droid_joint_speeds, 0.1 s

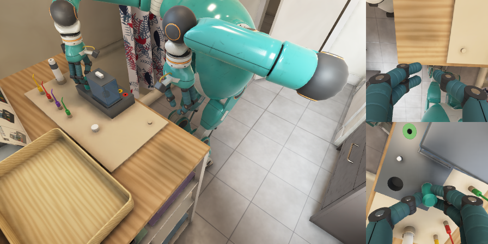R joints 118 60 -75 100 99 -89 24, 520 -117 937, 5 3 -100, 73 68 6, 10, tips 0 -13 144, 12 13 146, -12 14 146. L joints 127 95 -74 127 -62 97 -15, 374 263 1016, -1 0 -100, 22 -98 0, 17, tips 0 18 146, 12 -16 147, -12 -16 146. Torso joints 387. Base. Camera 646 604 1451, -43 -49 -76, -78 62 4

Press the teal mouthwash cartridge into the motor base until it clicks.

[-0.10, 0.00, -0.02, 0.03, -0.11, 0.11, 0.01, 1.00, 0.000, 0.000, 0.000, 0.000, 0.000, 0.000, 0.000, 0.000, 0.000, 0.00, -0.02, 0.00, -0.02, -0.01, 0.00, 0.00, 0.86, 0.000, 0.000, 0.000, 0.000, 0.000, 0.000, 0.000, 0.000, 0.000, -0.001, 0.000, 0.000, 0.00]
